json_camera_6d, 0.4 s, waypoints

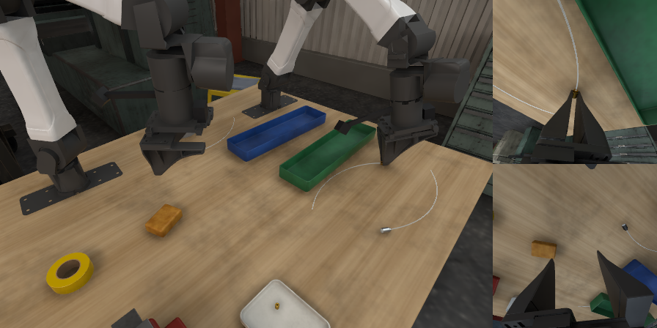R -158 -14 523, 0 77 64, 4 -64 77, 75. L 317 -10 633, 28 82 50, 9 -55 83, 9. Camera 1216, -3 -80 -60
{"right": {"position": [-0.158, -0.014, 0.523], "rotation": [-0.999, -0.019, 0.030, 0.036, -0.642, 0.766], "gripper": 0.075}, "left": {"position": [0.317, -0.010, 0.633], "rotation": [-0.955, 0.190, 0.227, 0.090, -0.545, 0.834], "gripper": 0.009}}

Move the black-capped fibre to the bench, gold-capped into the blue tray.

{"right": {"position": [-0.158, -0.014, 0.523], "rotation": [-0.999, -0.020, 0.031, 0.037, -0.642, 0.766], "gripper": 0.075}, "left": {"position": [0.311, -0.057, 0.601], "rotation": [-0.964, 0.164, 0.209, 0.092, -0.532, 0.842], "gripper": 0.005}}
